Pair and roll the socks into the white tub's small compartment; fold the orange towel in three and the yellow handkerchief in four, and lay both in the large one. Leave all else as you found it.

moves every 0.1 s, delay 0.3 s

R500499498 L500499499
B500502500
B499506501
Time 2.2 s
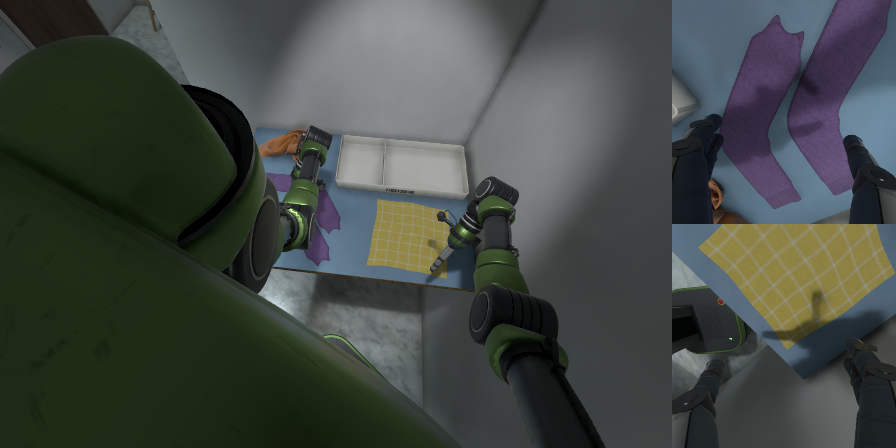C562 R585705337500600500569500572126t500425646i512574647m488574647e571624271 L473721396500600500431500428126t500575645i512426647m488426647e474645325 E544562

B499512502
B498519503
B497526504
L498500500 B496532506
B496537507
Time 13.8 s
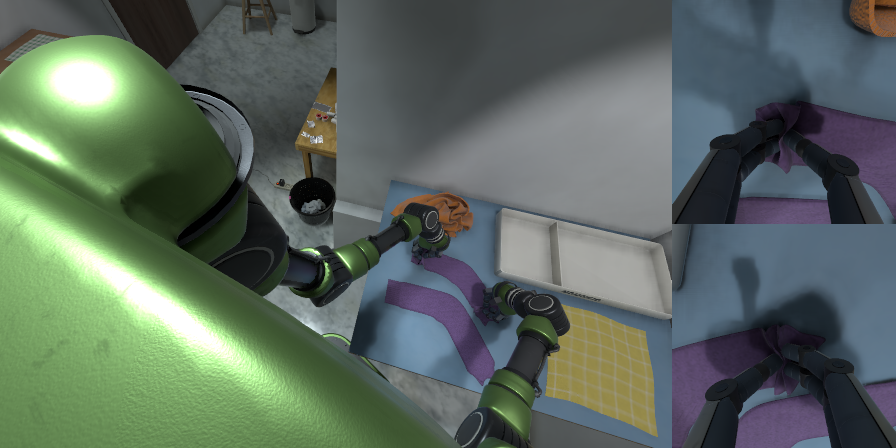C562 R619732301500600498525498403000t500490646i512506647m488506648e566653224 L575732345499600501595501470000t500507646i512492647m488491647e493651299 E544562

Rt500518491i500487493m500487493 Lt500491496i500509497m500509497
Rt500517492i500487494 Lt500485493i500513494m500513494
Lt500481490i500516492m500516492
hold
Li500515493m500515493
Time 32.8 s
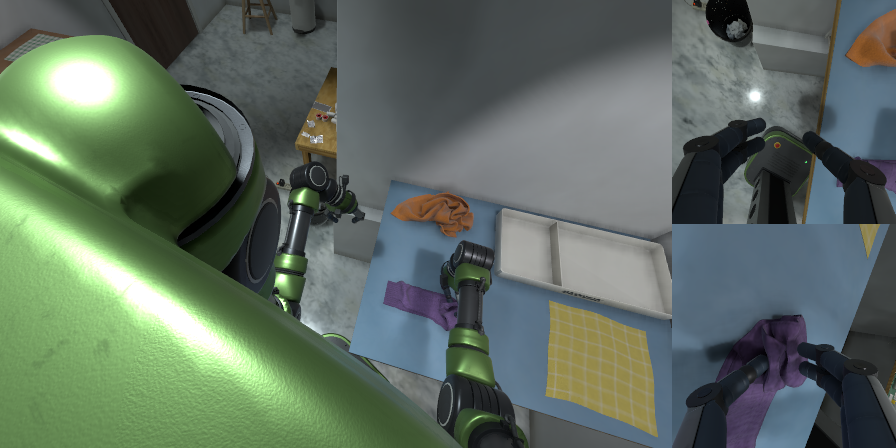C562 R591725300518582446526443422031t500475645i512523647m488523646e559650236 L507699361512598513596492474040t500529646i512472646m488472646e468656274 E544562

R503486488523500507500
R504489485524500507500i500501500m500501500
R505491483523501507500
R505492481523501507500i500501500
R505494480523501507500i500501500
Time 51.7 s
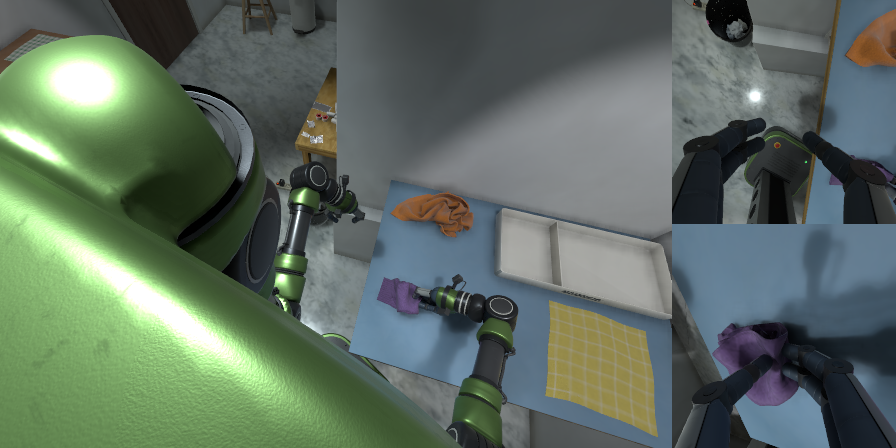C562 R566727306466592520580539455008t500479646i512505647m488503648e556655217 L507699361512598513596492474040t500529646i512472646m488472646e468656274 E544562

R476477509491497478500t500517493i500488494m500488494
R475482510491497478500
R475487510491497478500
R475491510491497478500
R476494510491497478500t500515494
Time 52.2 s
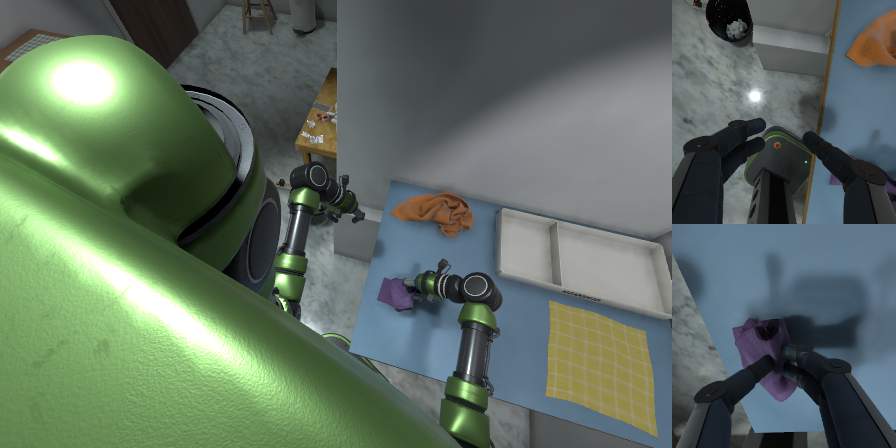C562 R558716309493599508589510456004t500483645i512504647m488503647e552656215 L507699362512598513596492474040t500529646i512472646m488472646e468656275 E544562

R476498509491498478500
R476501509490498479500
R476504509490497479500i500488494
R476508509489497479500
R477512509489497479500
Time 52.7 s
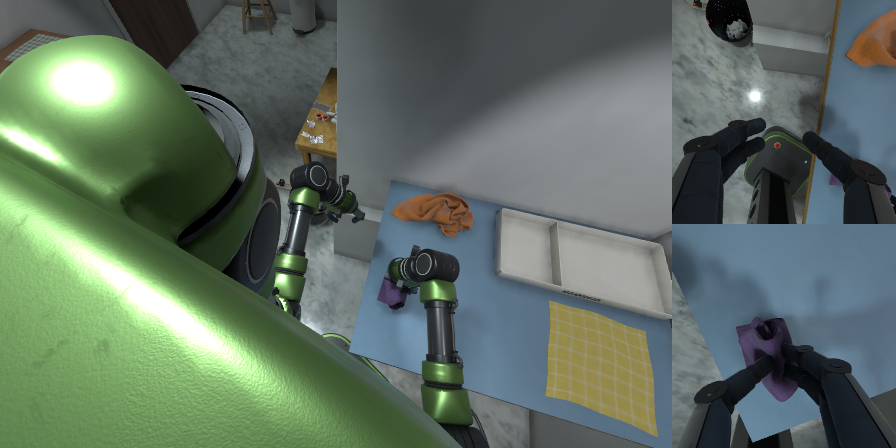C562 R549714313524597495589476460003t500483645i512504647m488503647e549655222 L507699362512598513596492474040t500529646i512472646m488472646e468656275 E544562

R478517508489498479500
R479521507490498479500
R483525505491498481500
R488526503493498485500i500488494
R493518501t500509497i500495496m500495496
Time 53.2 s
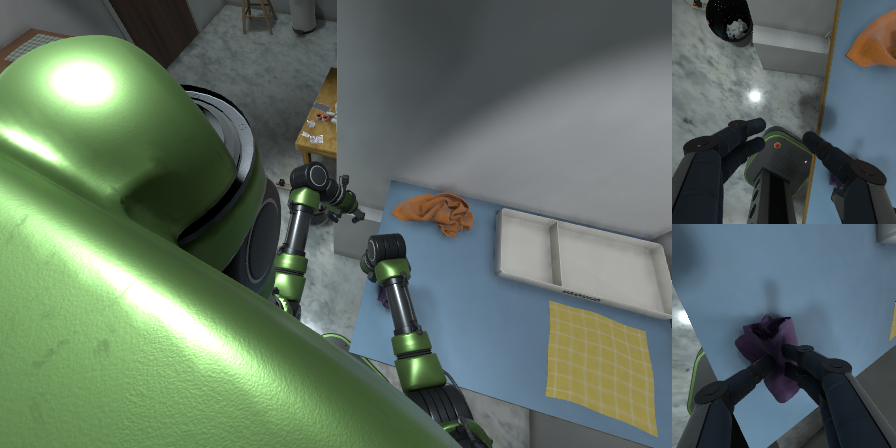C562 R541718316549585483579448469003t500484644i512504647m488503647e544651234 L507699361512598513596492474040t500529646i512472646m488472646e468656274 E544562

R497509500498499496500t500499500i500508499m500509499
Rt500492502i500517500m500517499
Rt500490502i500517500m500518500
R501499499t500491501i500513500m500516499
R500498499t500493501i500505500m500507500
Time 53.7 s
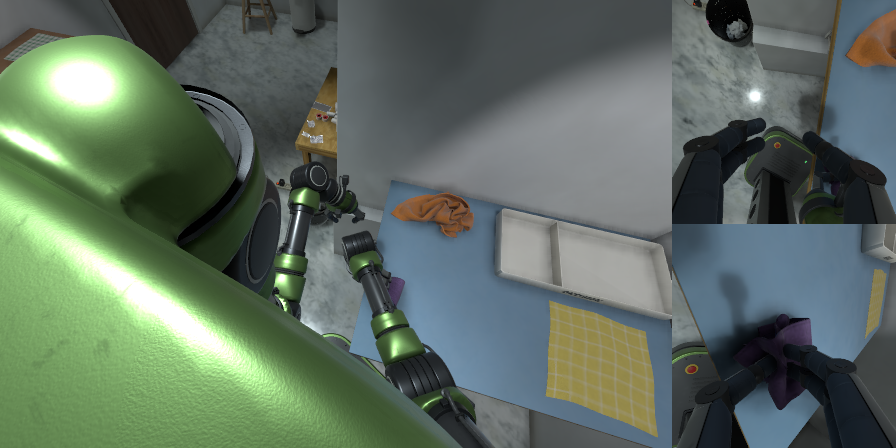C562 R537726317564574478570433475012t500483644i512512646m488511646e537645247 L507699361512598513596492474040t500529646i512472646m488472646e468656274 E544562

R500498499t500494501m500501500
R500496499501500501500t500493501i500502500m500501501
R498488500503500507500t500493500m500501500
R496479500505501513500t500491500i500505500m500504500
R498475499507501517500
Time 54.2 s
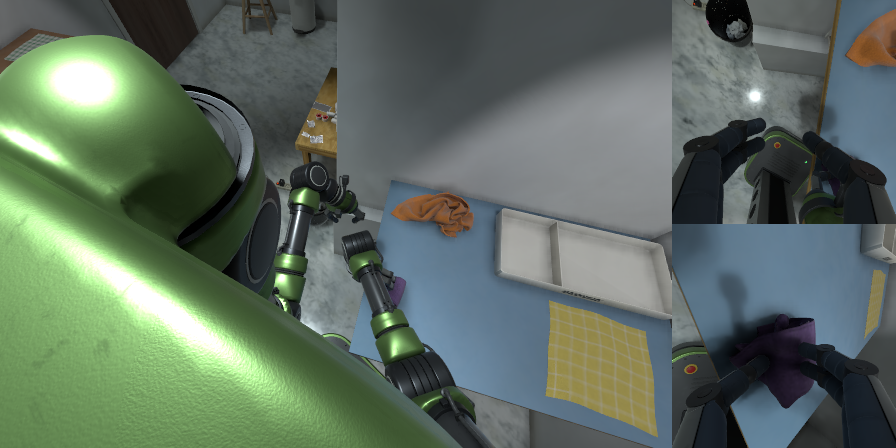C562 R537725318563574478570433475033t500474646i512524646m488524647e537646246 L507699361512598513596492474040t500529646i512472646m488472646e468656274 E544562

R501476498507501518500t500495500i500505500m500506500
R506480497507501517500t500499500i500504500m500504500
R508483497506501516500t500499500i500506500m500506500
R509486496506501515500i500504500
R510488495506501514500t500497500i500505500m500505500
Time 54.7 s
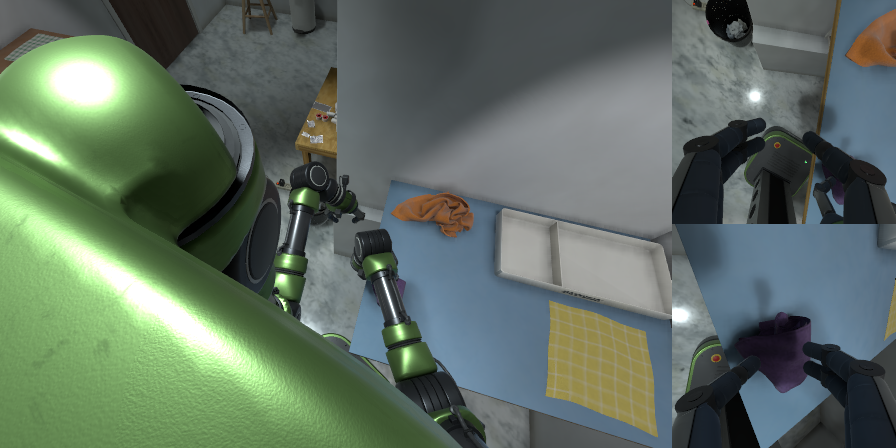C562 R537717318546587484582451470048t500465645i512530647m488530647e543650237 L507699361512598513596492474040t500529646i512472646m488472646e468656274 E544562

R511489495506501514500i500504500m500504500
R512489495505502513500t500497500i500504500m500504500
R512491494505502513500t500496500i500505500m500505500
R513492495505501513500t500496500
R513494494505501513500t500495500i500505500m500505500
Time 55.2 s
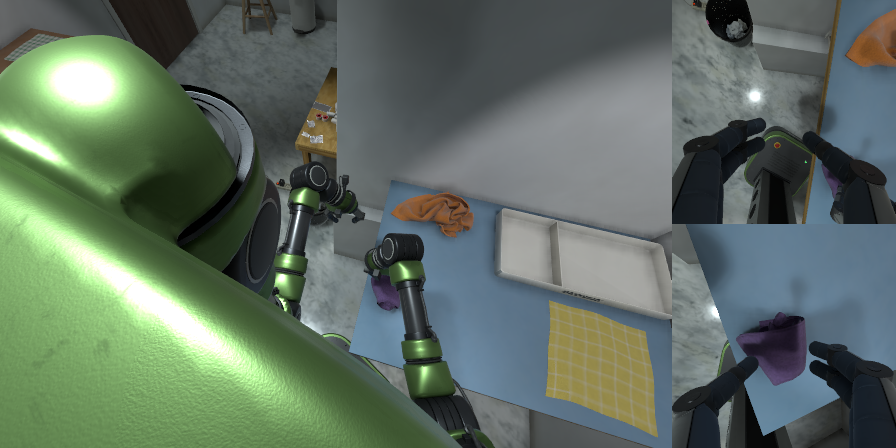C562 R540712317526596491589472465057t500463645i512536647m488536647e547653229 L507699361512598513596492474040t500529646i512472646m488472646e468656274 E544562

R513494495505501513500
R513498494505501513500t500495500i500506500m500506500
R513502495505501512500t500496500m500504500
R509503496503501509500i500503500
hold
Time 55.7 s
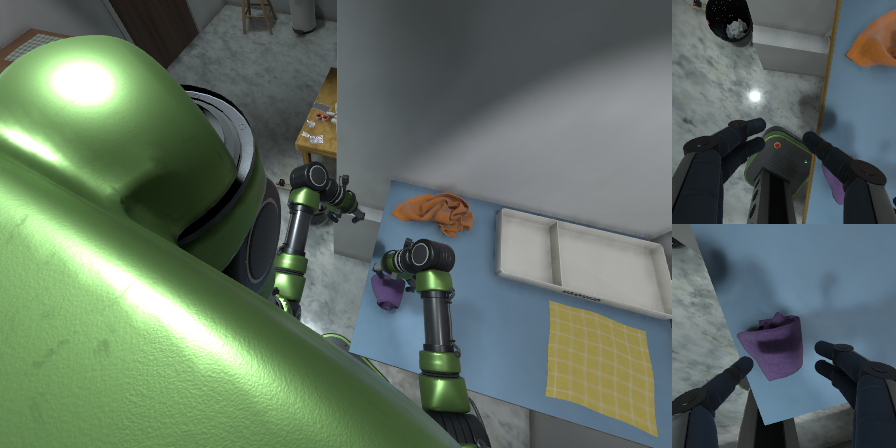C562 R545710315508600497592492462069t500456646i512542647m488543647e551654224 L507699361512598513596492474040t500529646i512472646m488472646e468656274 E544562

R502501498
hold
hold
hold
hold
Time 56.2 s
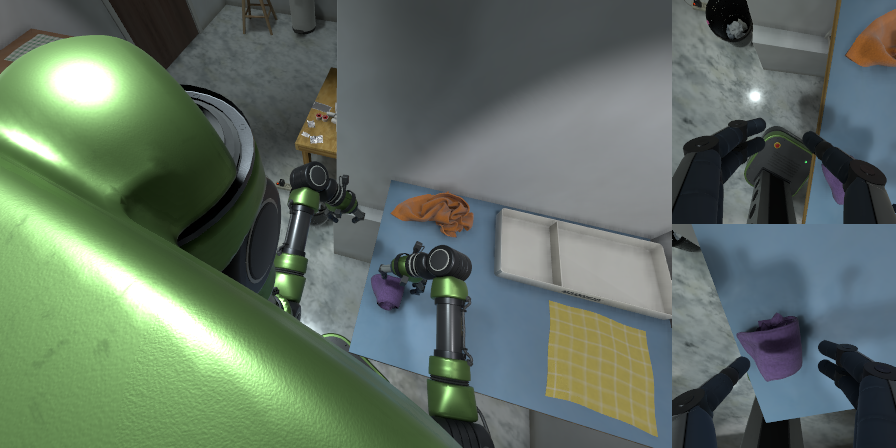C562 R547711315500600500592500461074t500454645i512545647m488545647e552655222 L507699361512598513596492474040t500529646i512472646m488472646e468656274 E544562

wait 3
E491500
E468501
E436503
E410504
E400505
E414504
E444502
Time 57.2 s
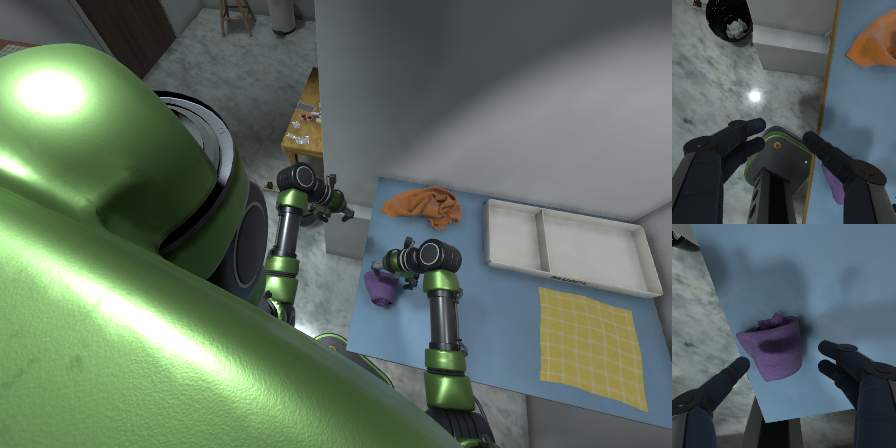C562 R535711321500600500597500475074t500454645i512545647m488545647e553655230 L488699361510598514599492489040t500529646i512472646m488472646e462656269 E536562

hold
hold
hold
hold
hold
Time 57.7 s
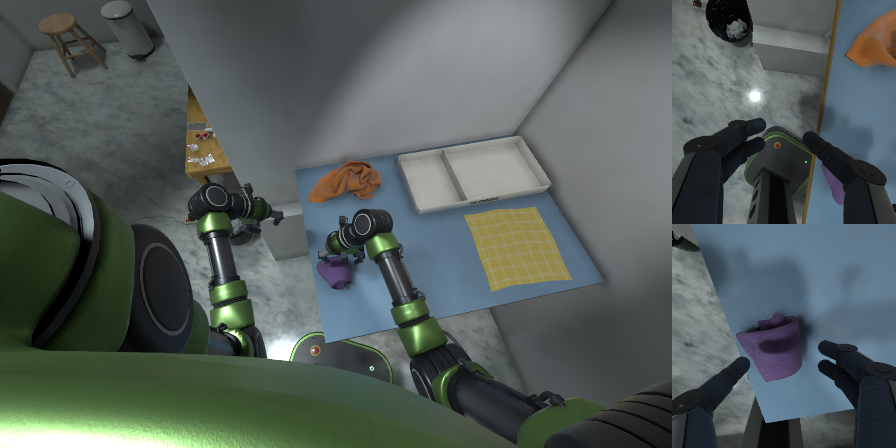C563 R503711327500600500599500510074t500454645i512545647m488545647e551654248 L445698349504598517597492524040t500529646i512472646m488472646e453656254 E515563

hold
B501499501
B504493508
R501500499 B509482519
B516470533
R505500499 B523459544
B529451554
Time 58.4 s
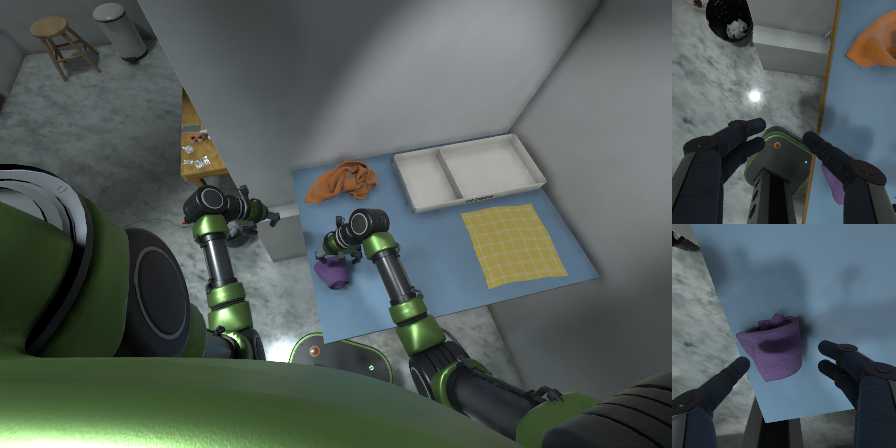C563 R503711328501600500599499511074t500454645i512545647m488545647e554654250 L445698349505598517597491524040t500529646i512472646m488472646e455656254 E515563

B532446560
B533444563
B533445562
B532448559
B528454553
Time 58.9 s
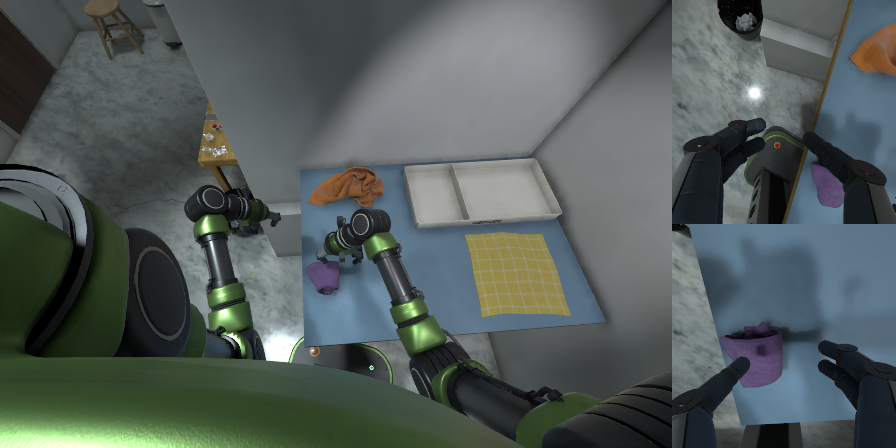C563 R503711328500600500599500511074t500454645i512545647m488545647e554654251 L444698349504598517597492524040t500529646i512472646m488472646e455656254 E515563

B522461544
B516471532
B510483519
hold
hold
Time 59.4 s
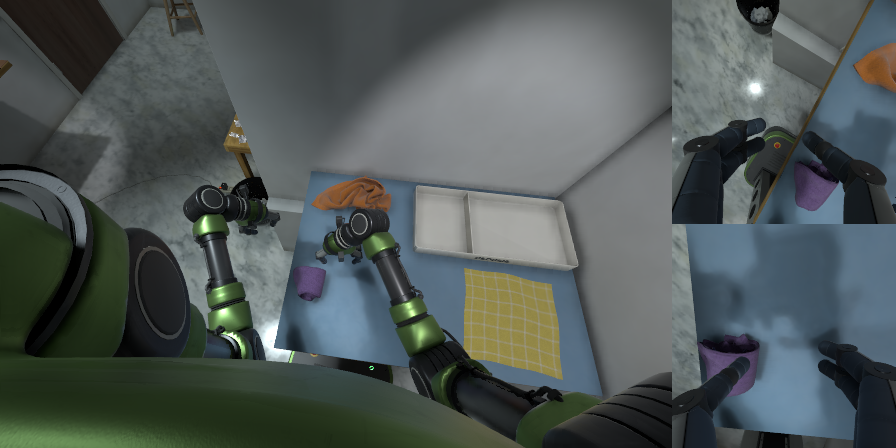C563 R502711327500600500599500511074t500454645i512545647m488545647e551654249 L443698348504598517597492524040t500529646i512472646m488472646e452656253 E515563

hold
hold
hold
hold
R488500492500503500500t500497500i500503500m500503500 B500500500
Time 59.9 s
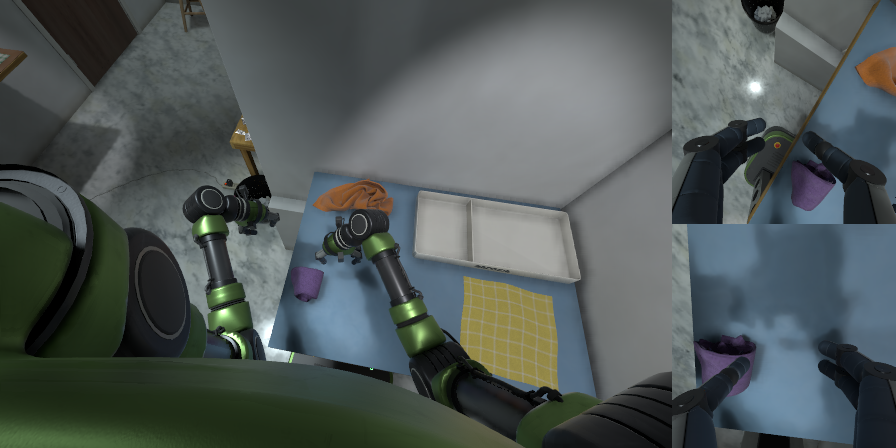C563 R503711327500600500599500511074t500454645i512545647m488545647e552654248 L445698349505598517597491524040t500529646i512472646m488472646e454656254 E515563

R473500484500506500500t500496500i500504500m500504500
R460502478500509499500t500495500i500505500m500506500
R457504476500510499500m500504500
R457509477501510500500t500495500i500505500m500505500
R460515478501509500500
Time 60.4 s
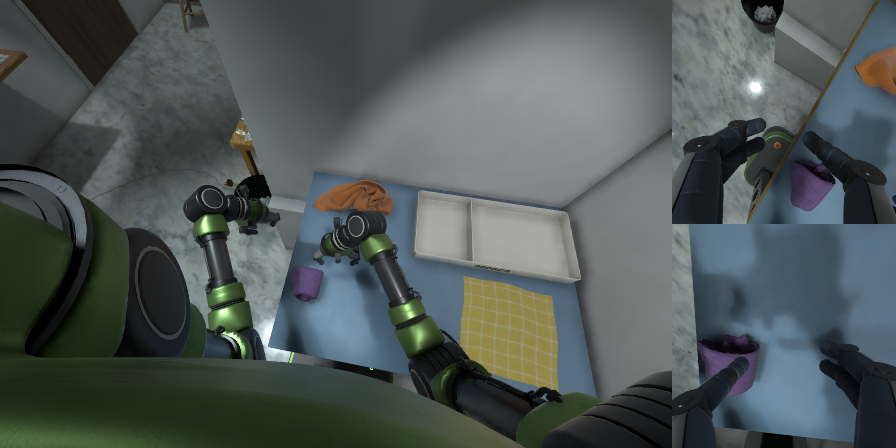C563 R497711324500600500600500507080t500451646i512548647m488548647e550655246 L444698349504598517597492524040t500529646i512472646m488472646e452656254 E515563

R467525481501508500500t500496500i500504500m500504500
R474533485500506500500
R483538490
R491538494500502501500
R496534497
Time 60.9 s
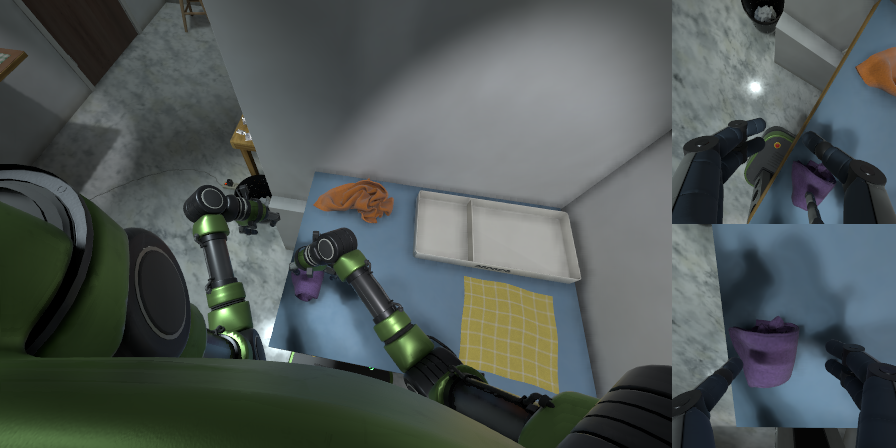C563 R481717316502600500600498494092t500445646i512554647m488554647e548655245 L444698349504598517597492524040t500529646i512472646m488472646e453656254 E515563

R500528498
R501518498
hold
R501503499
Rt500504500i500496500m500496500
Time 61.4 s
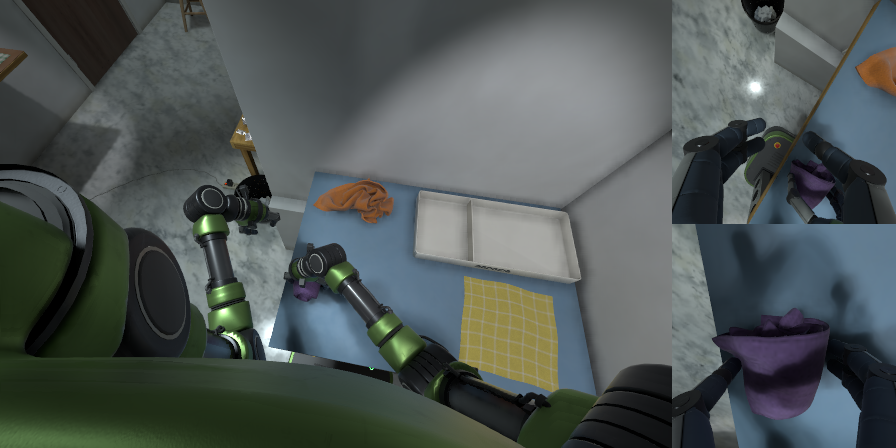C563 R478731314501600500600498491094t500444646i512554647m488555647e546654247 L444698349504598517597492524040t500529646i512472646m488472646e453656254 E515563

Rt500512500i500488500m500488500
Rt500513500
Rt500513500i500488500m500488500
Rt500513500i500488500m500488500
Rt500513500i500488500m500488500
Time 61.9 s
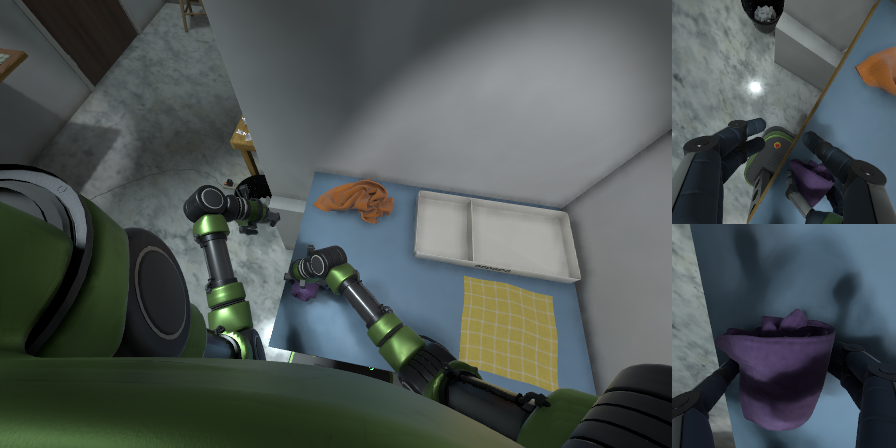C563 R478732315500600500600500491082t500449645i512548647m488549647e546654247 L444698349504598517597492524040t500529646i512472646m488472646e453656254 E515563

Rt500512500i500488500m500488500
Rt500512500i500488500m500488500
Rt500512500i500488500m500488500
Rt500512500i500488500m500488500
Rt500512500i500489500m500489500
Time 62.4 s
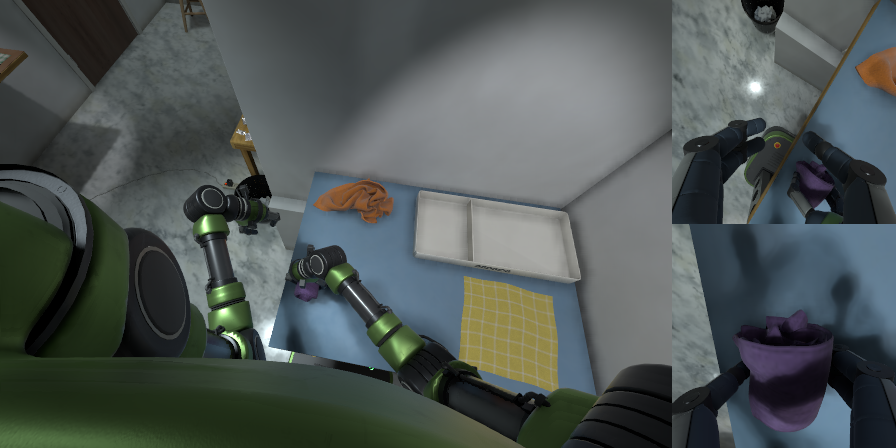C563 R478732315501600500600499491052t500465645i512534647m488534647e546654247 L444698349504598517597492524040t500529646i512472646m488472646e453656254 E515563

Rt500506499i500495499m500495499
Rt500512496i500491497m500491497
Rt500517494i500487496m500487496
Rt500515495
hold
